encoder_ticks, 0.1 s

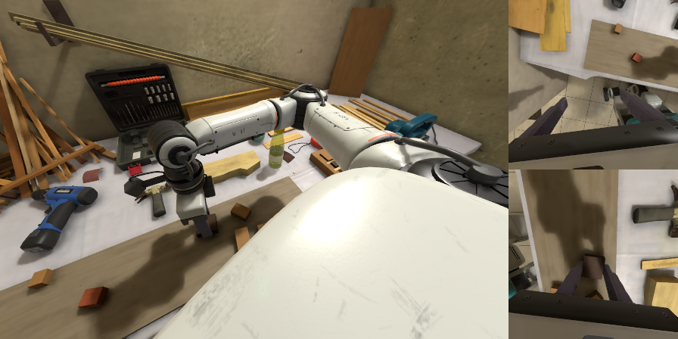R joints 81 39 -83 120 -96 94 21, 369 -130 37, 0 0 -100, 86 -51 0, 49. L joints 116 74 -84 120 113 -112 51, 330 330 225, 0 0 -100, 0 -100 0, 128. Torso joints 359. Base. Camera 125 -59 460, 48 -51 -71, -73 -68 0
2968,2494,1099,3417,958,3119,2290,49,3369,2889,1092,3416,3335,771,2630,128,359,0,0,2048

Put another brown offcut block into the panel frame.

2973,2494,1104,3418,966,3124,2291,39,3369,2889,1092,3416,3335,771,2630,128,359,0,0,2048
